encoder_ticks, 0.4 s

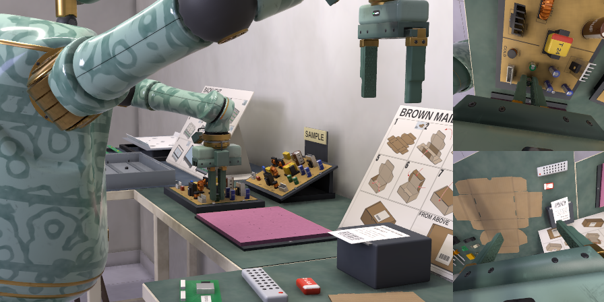R joints 139 58 -109 78 -126 138 147, 505 -426 323, 0 0 -100, 0 100 0, 110. L joints 88 61 -90 113 110 -99 -1, 453 286 36, 1 0 -100, 100 9 1, 10. Torso joints 266. Base. Camera 26 -1262 374, 28 95 -14, 96 -28 0
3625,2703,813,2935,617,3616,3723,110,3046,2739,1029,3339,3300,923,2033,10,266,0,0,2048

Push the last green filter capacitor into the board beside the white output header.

3627,2703,812,2934,617,3618,3722,110,3049,2740,1028,3342,3306,920,2036,20,266,0,0,2048
